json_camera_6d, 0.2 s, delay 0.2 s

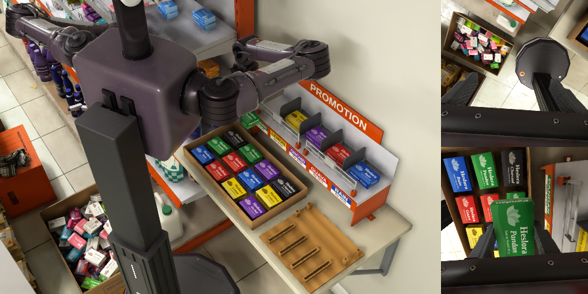R 93 -114 1784, 5 69 72, 83 -43 36, 55. L -327 -153 1819, 5 70 72, 85 34 -39, 110. Base. Camera 2240, -5 -70 -72
{"right": {"position": [0.093, -0.114, 1.784], "rotation": [-0.557, -0.579, 0.595, 0.829, -0.431, 0.357], "gripper": 0.055}, "left": {"position": [-0.327, -0.153, 1.819], "rotation": [0.516, -0.632, 0.578, 0.855, 0.341, -0.391], "gripper": 0.110}, "base": [0.000, 0.000, 0.000]}

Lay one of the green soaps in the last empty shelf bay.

{"right": {"position": [0.161, -0.181, 1.804], "rotation": [-0.562, -0.576, 0.594, 0.826, -0.432, 0.362], "gripper": 0.052}, "left": {"position": [-0.327, -0.153, 1.819], "rotation": [0.516, -0.631, 0.579, 0.855, 0.340, -0.391], "gripper": 0.110}, "base": [0.000, 0.000, 0.000]}
